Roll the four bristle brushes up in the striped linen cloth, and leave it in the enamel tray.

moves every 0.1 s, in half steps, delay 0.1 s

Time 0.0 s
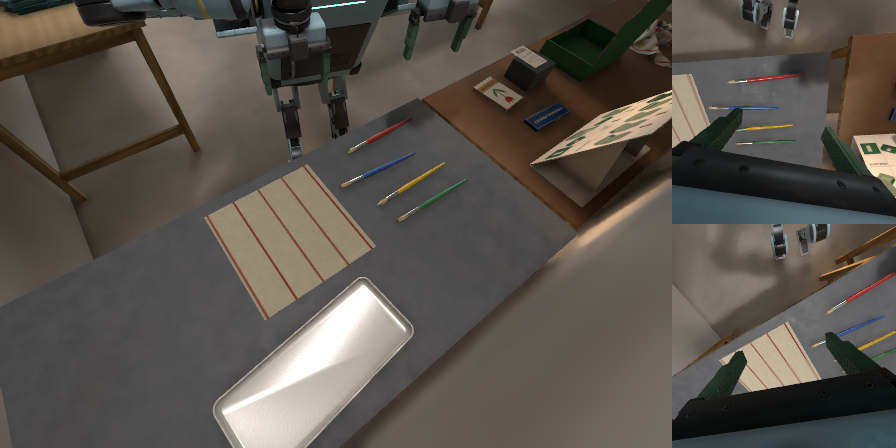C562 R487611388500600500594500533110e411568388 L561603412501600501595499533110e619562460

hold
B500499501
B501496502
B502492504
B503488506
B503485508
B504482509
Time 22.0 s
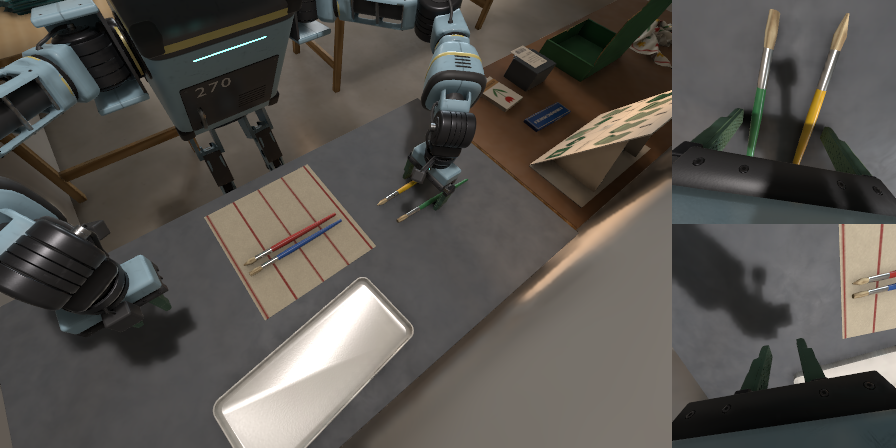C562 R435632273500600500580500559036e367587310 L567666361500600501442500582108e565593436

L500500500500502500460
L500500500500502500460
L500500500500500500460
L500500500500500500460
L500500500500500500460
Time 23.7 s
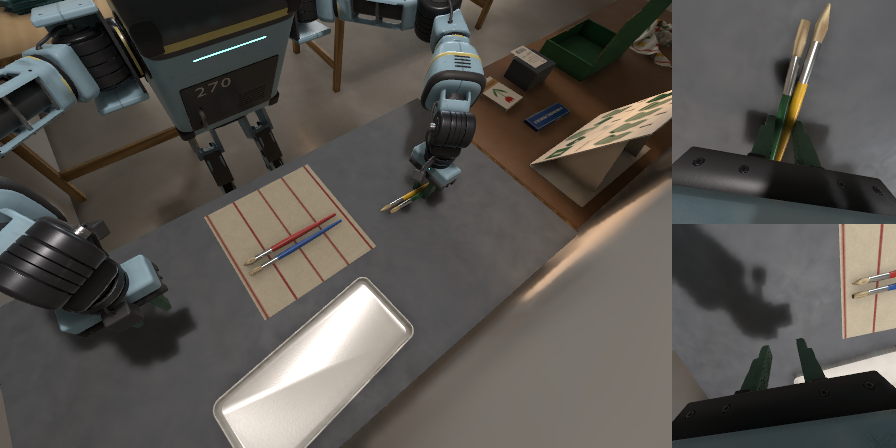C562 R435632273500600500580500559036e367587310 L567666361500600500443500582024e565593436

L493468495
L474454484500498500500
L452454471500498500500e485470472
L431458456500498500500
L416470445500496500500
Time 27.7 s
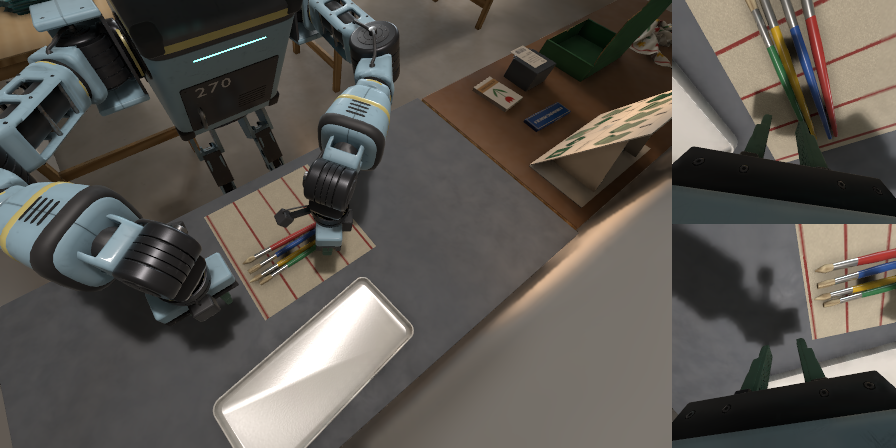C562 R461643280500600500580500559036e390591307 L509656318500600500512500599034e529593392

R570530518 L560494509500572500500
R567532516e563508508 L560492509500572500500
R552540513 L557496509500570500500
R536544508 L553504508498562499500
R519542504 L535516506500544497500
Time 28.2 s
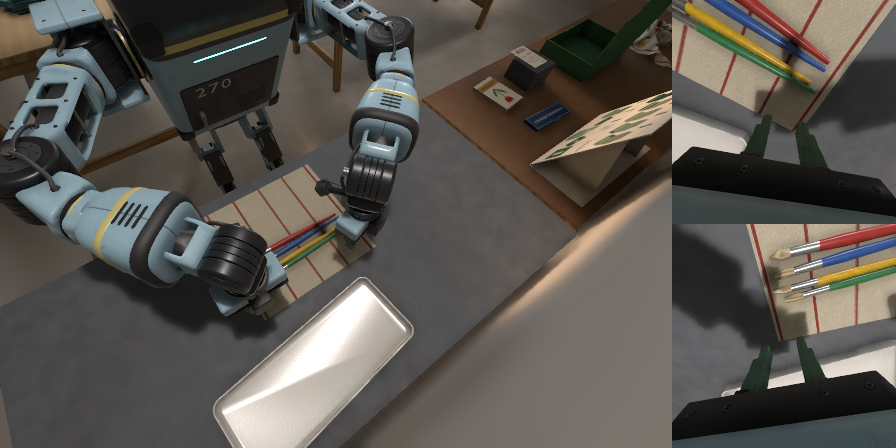C562 R477652284500600500580500559036e405594309 L525654320499600500570500572034e536594397

R507532500 L519526504501524498500
R500516500 L507522500500510500500
hold
L500500500500500500500
hold
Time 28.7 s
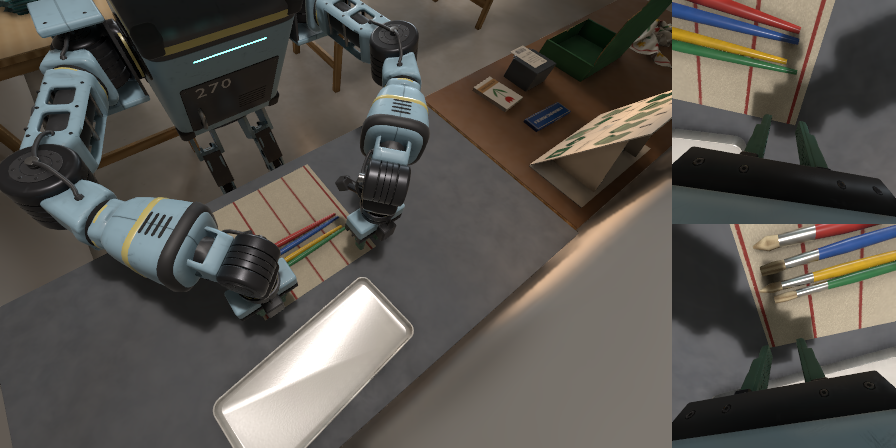C562 R479658284500600500580500559036e405597309 L529658321500600500580500559034e537596397

R500506500 L498504499
R501528498 L497526498
R501548498499500502500 L495544497
R501538498 L497536498
hold
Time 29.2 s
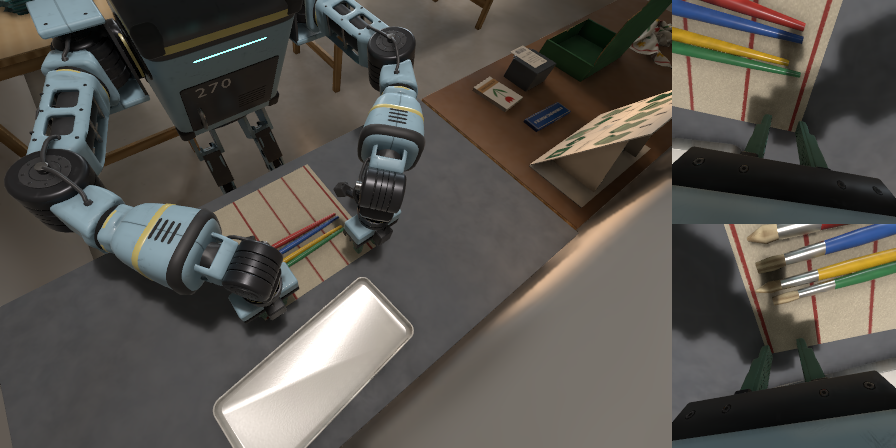C562 R479665284500600500580500560036e406600309 L528665320500600500581500559034e536599396

hold
hold
hold
R498504499 L500504500
R498506499 L500506500
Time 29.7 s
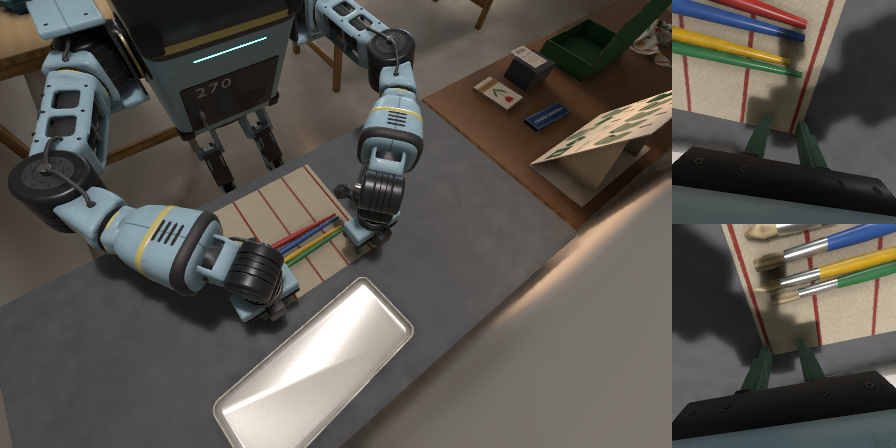C562 R479665284500600500580500559036e406600309 L528665321500600500580500559034e536600396

R500508500 L500508500
R500508500 L500508500
R500508500 L500508500
R500510500 L500510500
hold
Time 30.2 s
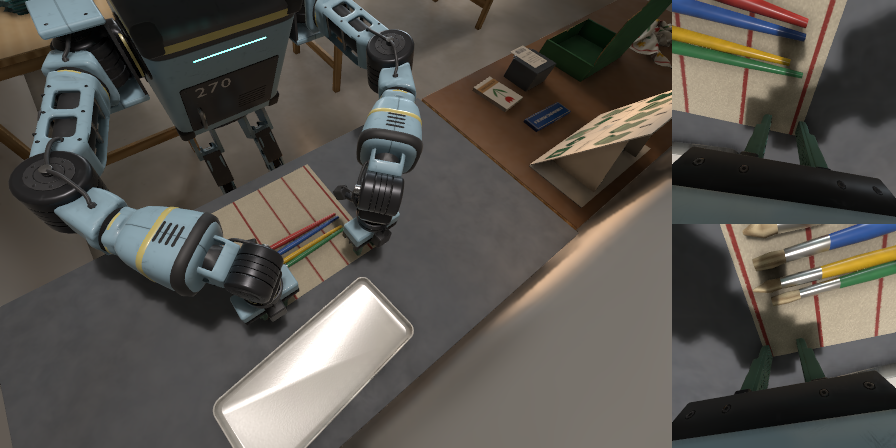C562 R479666284500600499580500559035e406601309 L528666321500600500580500559034e536600396

R500510500502500501497 L500508500500500500497
R502508501 L498508499
R503508502502500501497 L495508497500500500497
R507510505 L493508495
R507508505500500500497 L495508494500500503497
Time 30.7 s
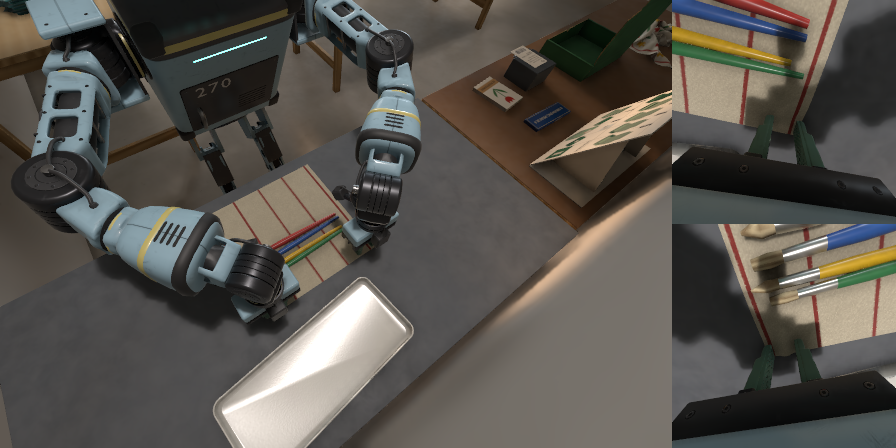C562 R479666284500600500581500559030e407601310 L527666320501600500580499559029e535600396

R507508505 L495508494
R507508505500500500497 L492508494500500500497
R507508505 L492508494
R507510505502500501497 L492508494499502502497
R507508505 L493508495
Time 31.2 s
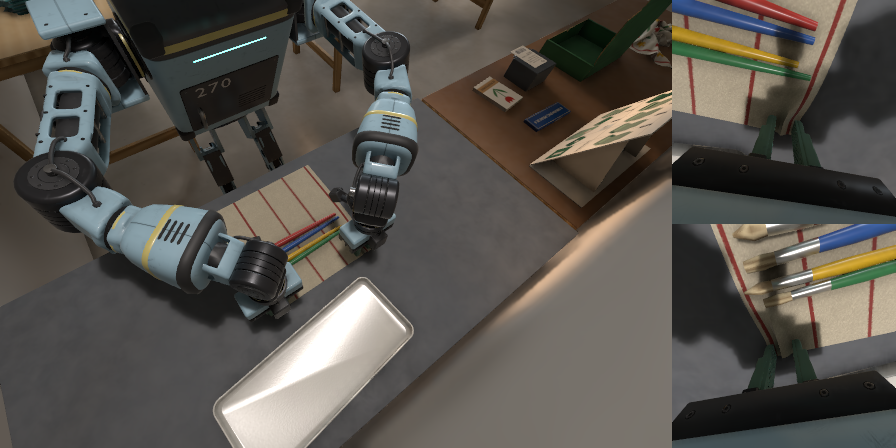C562 R481666285500600500581500559021e408601310 L526666319501600500581500559020e534600395

R508508506500500500497 L493508495500500500497
R507508505 L493508495
R505510503502500501497 L495508494502500501497
R505510503 L496508495
R503508502500500500497 L497508498499500502497
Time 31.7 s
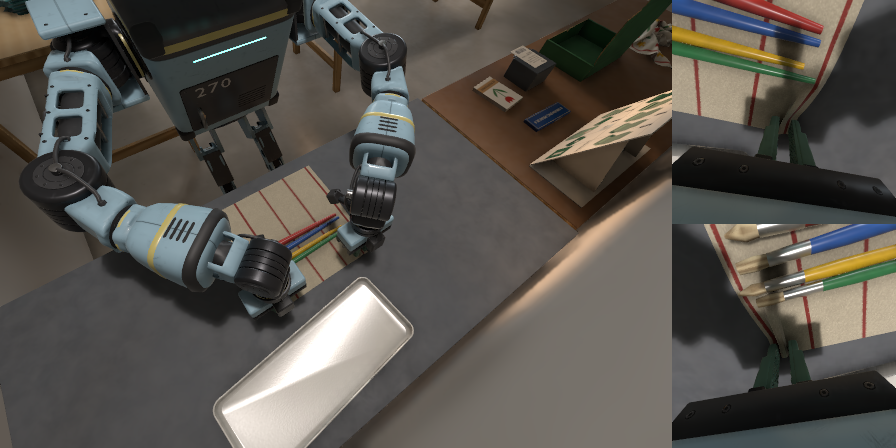C562 R482666286500600500581500559015e409601310 L525666318500600501580499559015e532601393

hold
R500510500502500501497 L498508499500500500497
hold
R500510500500500500497 L498508499500500500497
hold
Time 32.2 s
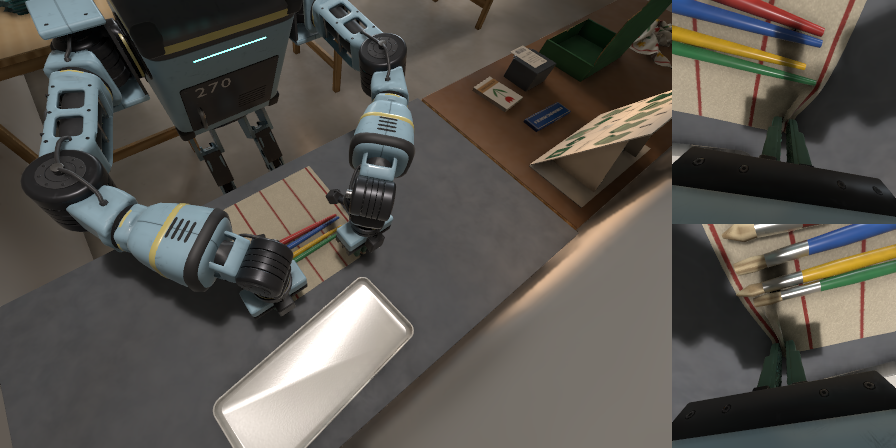C562 R482666286500600500581500559007e409601310 L524666318501600500580500559003e532601394

L500510500502500501497
hold
L500508500
L500508500500500500507
hold
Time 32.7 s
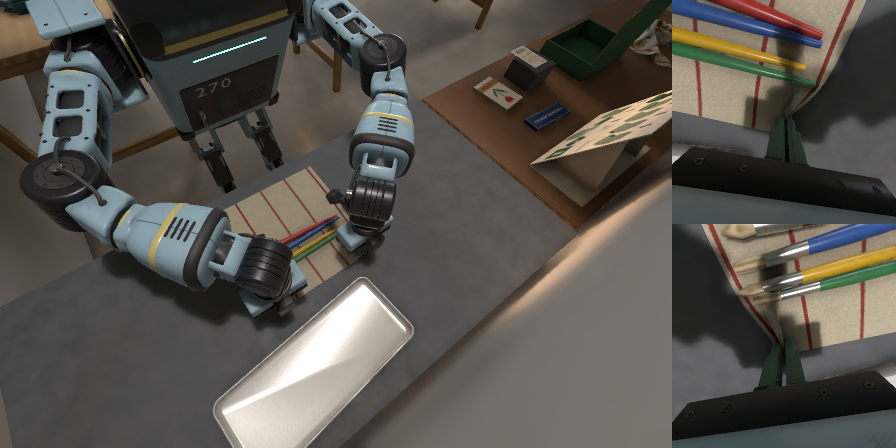C562 R482666286501600500581500559007e409601310 L524666318500600500580500560002e532601394

hold
hold
hold
hold
hold
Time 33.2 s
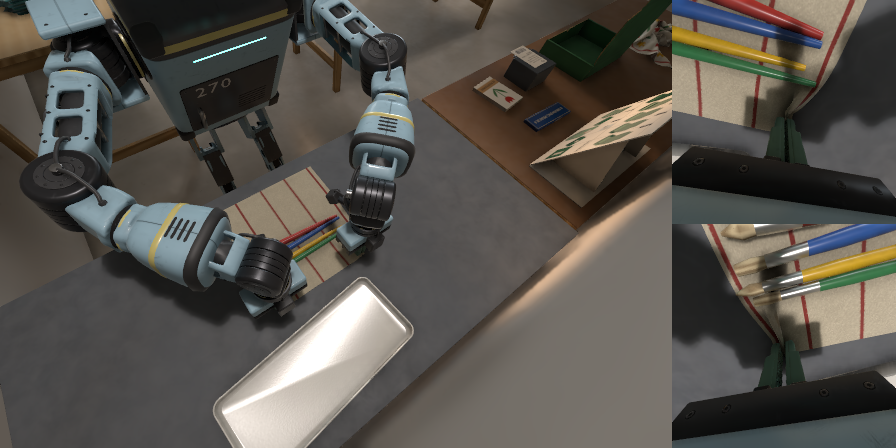C562 R482666286501600500581500559007e409601310 L524666318500600500580500560002e532601394

hold
R499498502496498499500 L499498502497502498500
R497484505491498496500 L495486504492502494500
R491466509485500490500 L493468510484500491500
R488454516480500486500 L488454516479500488500
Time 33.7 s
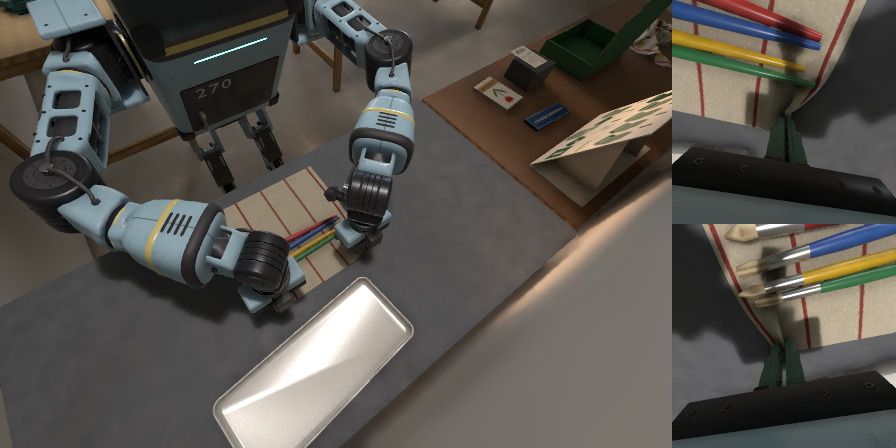C562 R482662287504600493581501559007e404598309 L524663319504600494581500559002e537597397

R481456526476500483500 L481454526476500483500
R476464534471500479500 L474464533472500480500
R470476538469500478500 L472476539471500479500
R470488542469500478500 L471486541471500479500
R467502546471498479500 L470498542471500479500
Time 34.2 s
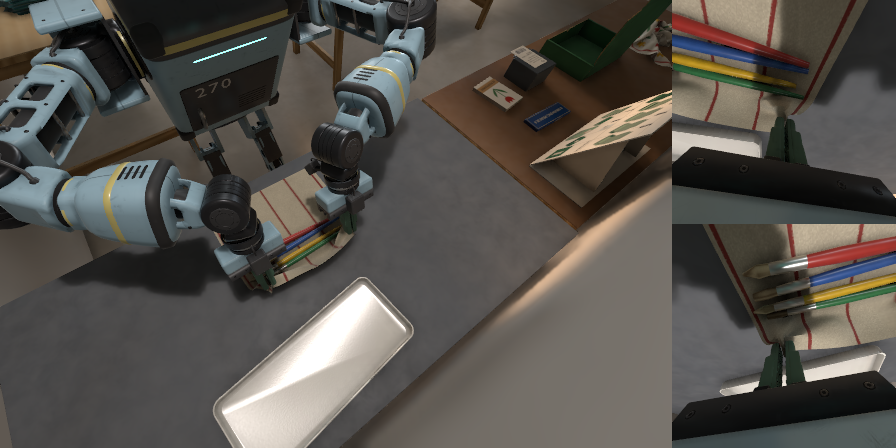C562 R475654296523592468581501559007e386593307 L517654328523592469581500559002e546585407

R469510544472498480500 L469510540472500480500
R472520539474500481500 L474522536475500480500
R477526533477500484500 L478526531478500482500
R481524523484500488500 L483524524482500487500
R487516518489500492500 L487518518487500491500
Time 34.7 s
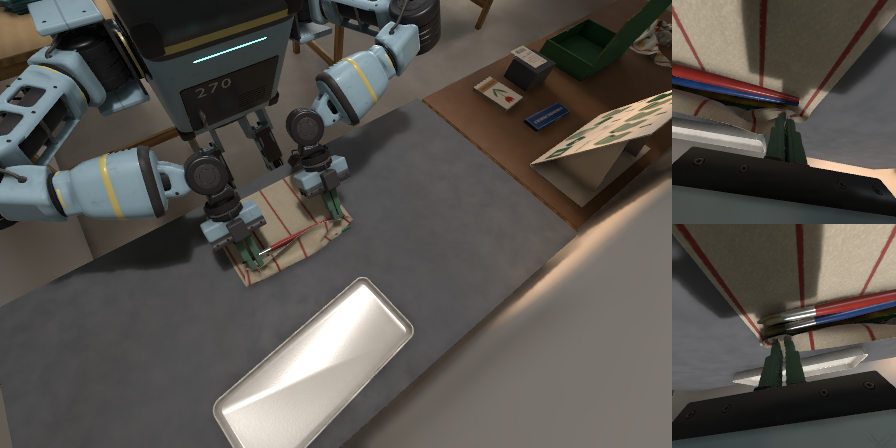C562 R467659306537578450580500560007e377598307 L511659337537578449581500559002e547585408

R493508510493500495500 L493512510
R498504503 L496504502498500499500
hold
hold
R500500500500500500515 L500502500500500500520
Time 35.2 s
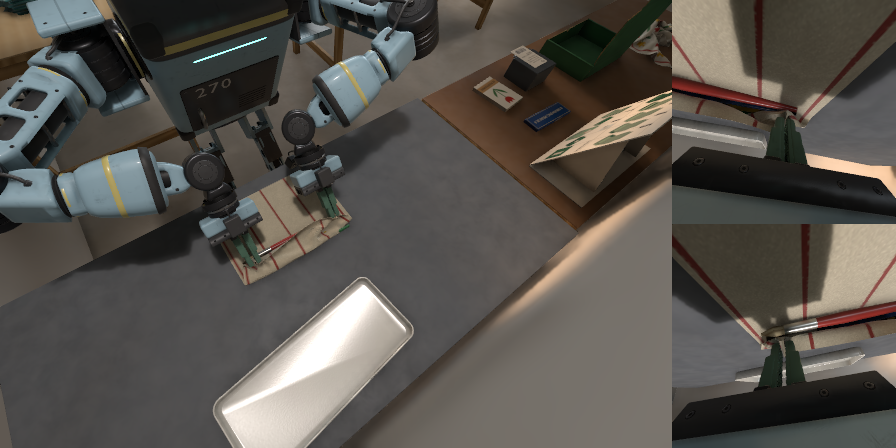C562 R467660307539576447580500560007e376600307 L510660338538575447581500559005e546586407

hold
hold
hold
R499498502e500490500 L500498503502500501500
R493488507508500506500 L495486511508500506500
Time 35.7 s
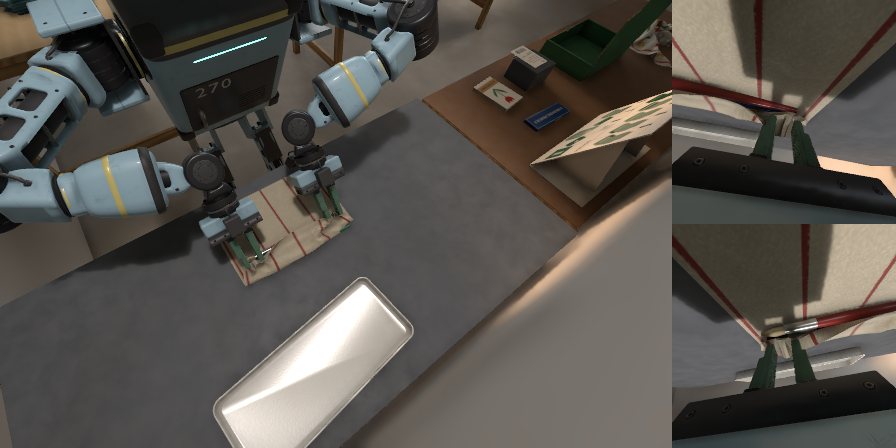C562 R466659307539576447580500560022e376599307 L510660338538576447581500559022e546586407

R484474516516502512513 L488474523515500510513
R473464525526510516500 L482466539520494520500
R465462532531520515500 L478464548524484525500
R466476534531538508500e497484500 L477474550519464526500e500480507
R466494534527554500500e507492500 L477492545510446524500e494496498
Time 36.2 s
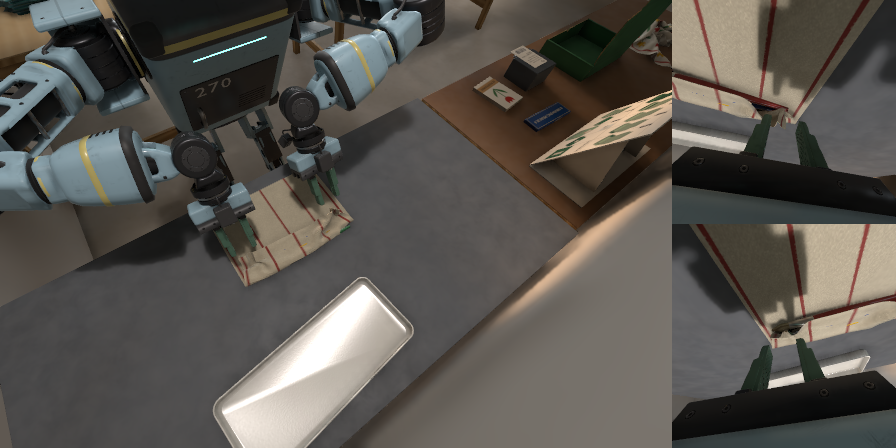C562 R459652314523589461589497546035e375592308 L505652348529589465572504569035e548580411

R466504534524564497500e510496497 L477502543505436523500e497504490
R466504534522566496500e508502499 L479506544504434525500e499510494
R467500536521566495500e503500500 L479502544504434525500
R466504537522566496500 L476504544505434523500
R467504536524566497500 L474504543505432523500
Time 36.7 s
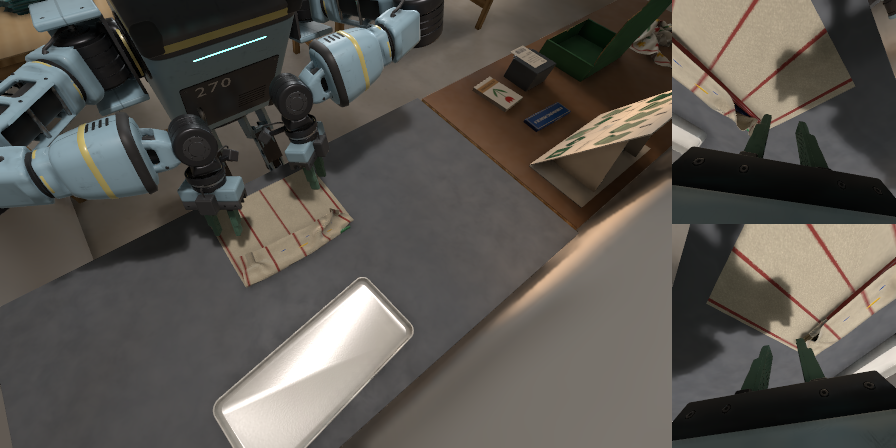C562 R450652323506596472599490486035e376592308 L499653360524596485518511598035e548582410

R469506537525566496500 L475504541504434525500
R469504537523564495500 L475502541504434525500
R470504538522564496500 L473502542504434525500
R476506537522562496500e479506502 L470508535505438523500e514512515
R483514537521554498500e482506502 L470514528505446521500
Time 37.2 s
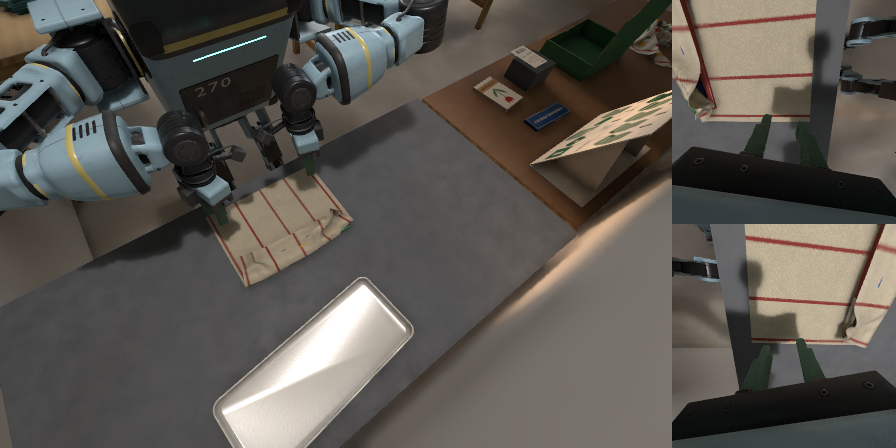C562 R442653333499600493573496431035e371595308 L491654371506600498457505590035e552587413

R498522530514536498500 L472522512504462515500
R509528521507518497500 L476528500501482508500
R509522511503506500500 L486522495500494503500
hold
hold
